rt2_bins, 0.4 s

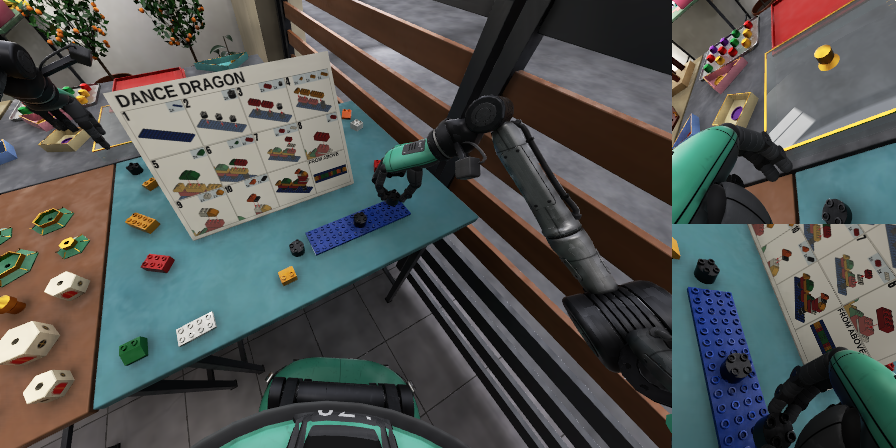R 511 -101 849, 0 0 -100, 27 96 0, 24, tips 16 24 124, 24 63 125, 6 64 125, -10 42 56, -22 42 51. L 626 617 901, 1 -2 -100, -68 -73 1, 59, tips 15 -10 125, 23 -84 125, 6 -84 125, -10 -40 66, -21 -39 60. Base. Head 3 44. Camera 161 5 1226, 57 4 -82, 5 -100 -1

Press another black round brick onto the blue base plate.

0 130 129 118 128 128 137 230 128 128 128 128 128 128 128 128 128 128 128 128 128 128 128 128 128 128 128 128 128 97 128 128 128 128 128 128 128 128 128 128 128 128 128 128 128 128 128 128 128 128
